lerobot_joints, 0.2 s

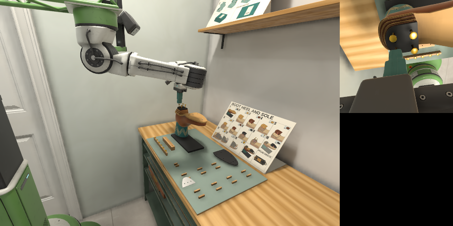R joints 26 79 -90 112 80 -94 86, 799 196 1077, 0 0 -100, 0 -100 0, 0. Torso joints 555. Base. Camera 287 -680 1365, 42 84 -35, 90 -44 2
{"j1.pos": 25.7, "j2.pos": 79.1, "j3.pos": -90.1, "j4.pos": 111.9, "j5.pos": 80.1, "j6.pos": -94.0, "j7.pos": 86.1, "grip.pos": 0, "t1.pos": 555.0, "forward.pos": 0.0, "left.pos": 0.0, "turn_left.pos": 0.0}

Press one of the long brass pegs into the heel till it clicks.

{"j1.pos": 25.7, "j2.pos": 78.4, "j3.pos": -90.9, "j4.pos": 111.6, "j5.pos": 79.1, "j6.pos": -93.6, "j7.pos": 85.9, "grip.pos": 1, "t1.pos": 555.0, "forward.pos": 0.1, "left.pos": 0.0, "turn_left.pos": 0.0}
